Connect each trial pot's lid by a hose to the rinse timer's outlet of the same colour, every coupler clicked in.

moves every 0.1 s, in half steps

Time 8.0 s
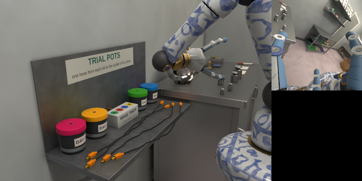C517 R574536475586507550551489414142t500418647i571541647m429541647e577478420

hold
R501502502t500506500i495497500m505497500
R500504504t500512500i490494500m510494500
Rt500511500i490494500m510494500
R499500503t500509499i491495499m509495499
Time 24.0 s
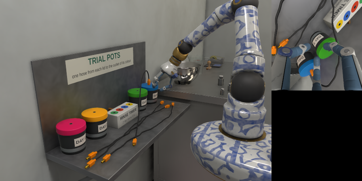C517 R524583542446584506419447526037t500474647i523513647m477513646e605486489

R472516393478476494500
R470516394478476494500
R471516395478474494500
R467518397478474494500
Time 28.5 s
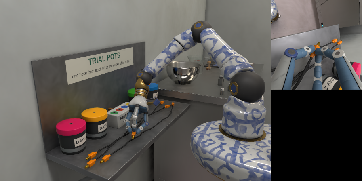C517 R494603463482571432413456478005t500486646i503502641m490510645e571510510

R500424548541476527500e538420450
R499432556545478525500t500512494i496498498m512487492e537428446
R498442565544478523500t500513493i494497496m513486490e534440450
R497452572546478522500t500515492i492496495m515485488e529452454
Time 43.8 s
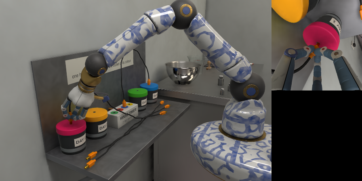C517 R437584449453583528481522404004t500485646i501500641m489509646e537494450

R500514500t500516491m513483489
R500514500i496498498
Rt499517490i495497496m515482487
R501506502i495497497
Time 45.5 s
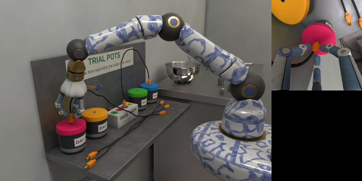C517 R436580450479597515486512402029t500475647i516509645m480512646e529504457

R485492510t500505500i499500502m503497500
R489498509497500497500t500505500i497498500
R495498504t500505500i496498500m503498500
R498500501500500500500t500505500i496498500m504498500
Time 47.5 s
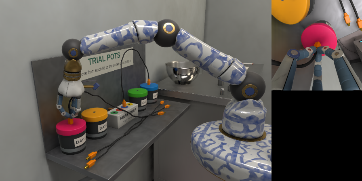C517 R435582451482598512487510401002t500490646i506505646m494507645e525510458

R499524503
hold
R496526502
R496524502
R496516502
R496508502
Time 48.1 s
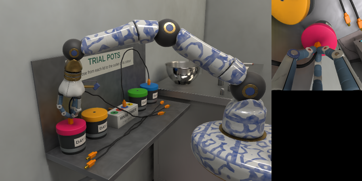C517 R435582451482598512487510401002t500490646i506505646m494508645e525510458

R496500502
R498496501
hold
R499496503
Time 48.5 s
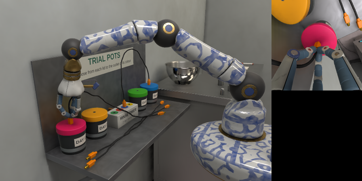C517 R434582451483598512487510401002t500491645i506505646m496509644e525510458

hold
hold
hold
R500500500t500529479m529478469
R502502499t500521486i474483475m522483479
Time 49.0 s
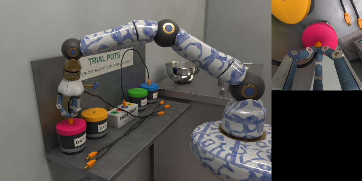C517 R434582451483598512487510401002t500491645i506505646m497509644e525510458

Rt500502496i495495493m502495495
Rt500486501i513506500m485505502
R500498500t500483501i517509501m481507503
R503494497t500483502i518511503m480507504
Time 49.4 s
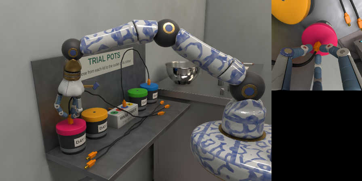C517 R434582451483598513487510401028t500477646i518510646m483513646e525509457

R510490494t500492501i509505502m490501502
R522488491t500497500m497499500
R546482490i499500500
R569480496t500502500i499500500
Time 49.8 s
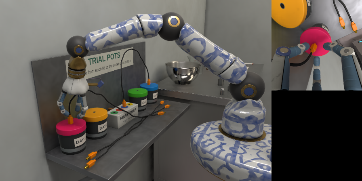C517 R441579449482598513487510401039t500471646i523513647m477513646e529504458

R590484513500504496500
R598494534503510492500t500502500
R597504549506516489500e557454518
R595510559507520486500e547466515
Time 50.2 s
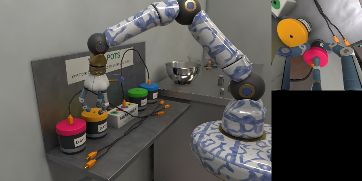C517 R461578456488598517480514403037t500473646i523513647m477513646e543491461

R589514565508520484500
R584516569510520481500
R584516574512522482500
R580518575512522482500
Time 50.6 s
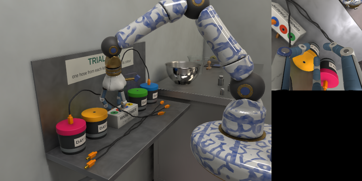C517 R479582471502597525468524409037t500474646i523513647m477513646e550486462

R578520576513520484500
R575520578511520485500
R575522578513520484500
R573522578513520484500
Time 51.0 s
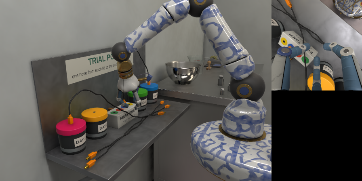C517 R495586488516593532459536416037t500474646i523513647m477513646e554485464

R572524581515520483500
R572526581516520485500
R569528580516518487500
R567530581516518487500
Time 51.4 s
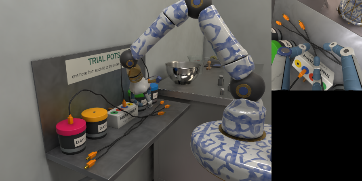C517 R510591505530587538452548427037t500474646i523513647m477513646e554486468

R563532582516518487500
R561536581516518487500
R554542575516518487500
R543546569516518487500
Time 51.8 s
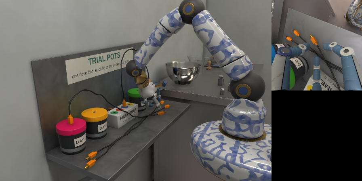C517 R522599521543579542448561440037t500474646i523513647m477513646e550491474

R527546552519518488500
R514544535518518491500
R503534518516514491500
R497522510510510494500e474532511
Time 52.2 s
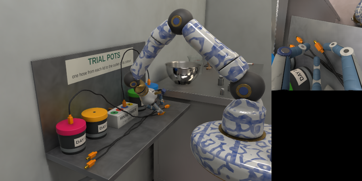C517 R525607528554571545446571454037t500474646i523513647m477513646e541500478

R497510503507504497500e488518507
hold
hold
hold
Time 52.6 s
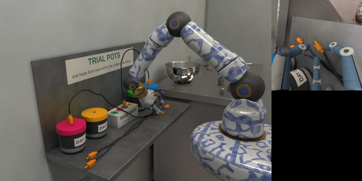C517 R525608529555569546446572456037t500474646i523513647m477513646e540503479

R507504512t500502500i499499500m502499500
R515510522t500504499i495497498m504497499
R515520520498502501500t500501500i499499500m501499500
R508526510t500504499i494497498m505497498
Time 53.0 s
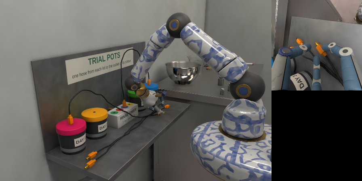C517 R527611532555570545446571456031t500476646i520512646m479512646e540504481

R502524504t500499501i501501501m499501501
R500516500t500501501i499499501m501500501
R500510500t500506501i496497501m504498501
R499506503t500509500i493496500m507496500
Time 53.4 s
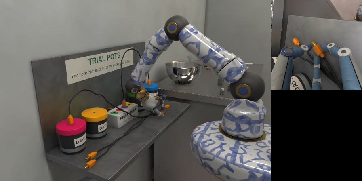C517 R527614532555570545446571456024t500480647i517510647m482510647e538506482

R499504503t500505498i494496497m506496498
R500504500499500498500t500502500i498499500m501499500
Rt500502499i498499499m502499499
Rt500508497i490495496m509496496
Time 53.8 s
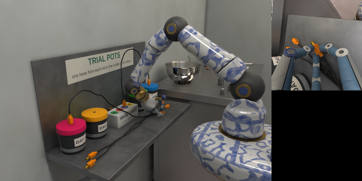C517 R527615532556570545446572456016t500485646i514507646m485507646e538507483

Rt500513494i483491491m517492491
Rt500513493i481490488m520491489
Ri481492488m519492489
Rt500508496
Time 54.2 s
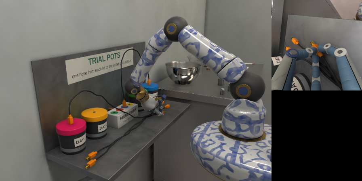C517 R527615532556570545446572456007t500493642i512504645m487504645e538507483

R500498500i481492489
R500492500
R500482500501500502500
R497464499502504510500m519492489
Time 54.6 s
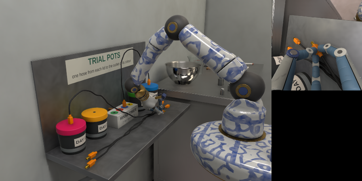C517 R527612532555570545445571456007t500493643i512504645m487504645e539506482

R496446495504510520500
R489430489506518532500
R481424484506522543500
R471424477507524549500
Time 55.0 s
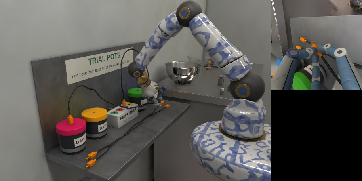C517 R523599530541581542424556467007t500493643i512504645m487504645e549494477

R463430472506524552500
R454440467502524553500
R447448465499522552500
R442458463499522550500
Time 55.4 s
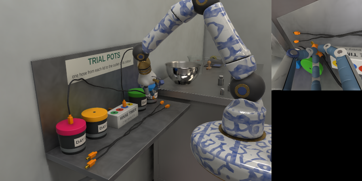C517 R513587523516591539405524482007t500493643i512504645m487504645e561483469

R439466462497520551500
R435476462495520552500
R431482463493522552500
R427492465491522551500
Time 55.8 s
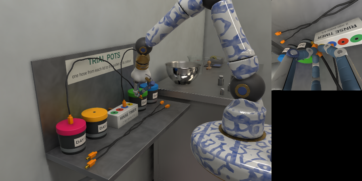C517 R498582515488593536401487498007t500493643i512504645m487504645e567479463

R427500469489522552500
R430510477487522553500
R434516486486522551500
R447520496483522550500
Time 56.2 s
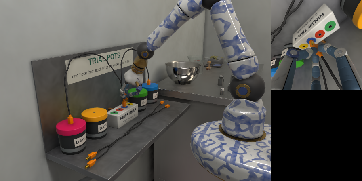C517 R483584510460586532413454517007t500493643i512504645m487504645e566479463

R460520501483524548500
R476518505485520538500
R487514505490516528500
R495508504494508517500
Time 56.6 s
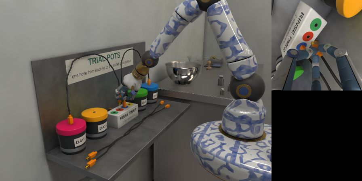C517 R477587511444577530430437533007t500493643i512504645m487504645e563480464

hold
hold
R500500500500500500500
hold
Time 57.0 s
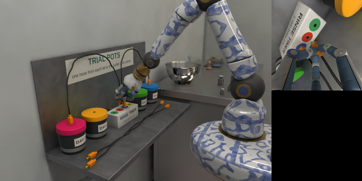C517 R477587511443576530431435534007t500493643i512504645m487504645e563480464

hold
R498510501500500496500
R497520499500500494500
R497524497499500492500
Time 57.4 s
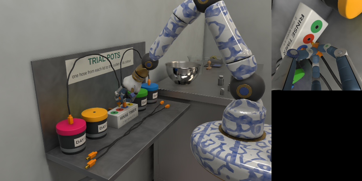C517 R477590511445578530429438534007t500493643i512504645m487504645e561481464

R499520498500500494500
R501516502500500496500
R499510503
R497510503
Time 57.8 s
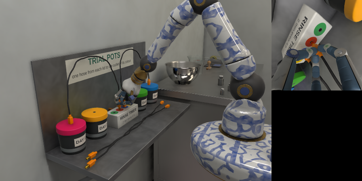C517 R477593511447580530428440534007t500493643i512504645m487504645e558483465

R499512503
R498514501
R498516501
hold
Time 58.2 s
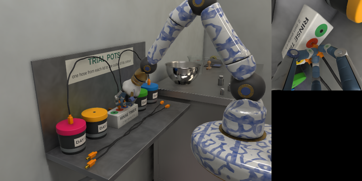C517 R477594511447579530428439533005t500495641i512505645m487505645e557483465

R498512501
hold
hold
hold
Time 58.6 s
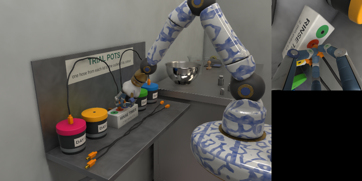C517 R477595511447580530428440534005t500495641i512504645m487504645e556484465

hold
R498500501499500498500t500503498i484493490m516494491
R498496501498500494500t500494502i494499496m507500497
R498496501492500486500t500484505i505506501m496506501
